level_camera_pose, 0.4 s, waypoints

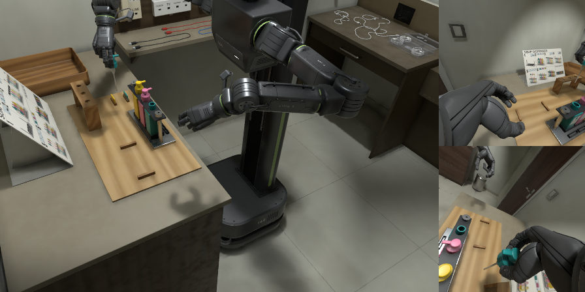R -339 611 1100, 0 100 0, 1 0 -100, 25, tips 13 19 104, 20 57 105, 5 56 105, -8 36 47, -18 35 43. L -56 638 837, -34 76 56, 86 0 52, 36, tips 12 -15 104, 20 -63 106, 5 -63 106, -9 -34 56, -18 -33 50. Base. Camera 1698, 3 66 75, 100 -4 0
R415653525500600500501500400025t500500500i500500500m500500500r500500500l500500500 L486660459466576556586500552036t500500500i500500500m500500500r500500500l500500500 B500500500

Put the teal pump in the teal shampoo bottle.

R449653512500600500502500400011t502523493i498488496m500489496 Lt500501501m500499500
